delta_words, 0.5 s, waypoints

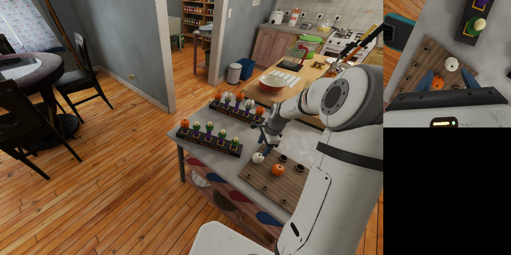R 351 592 454, 0 100 0, 4 0 100, 69. Base. Camera 745, 0 71 71, 100 0 0

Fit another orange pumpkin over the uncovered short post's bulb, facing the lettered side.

R right 94 down 48 near 53 cw 6 B500500500
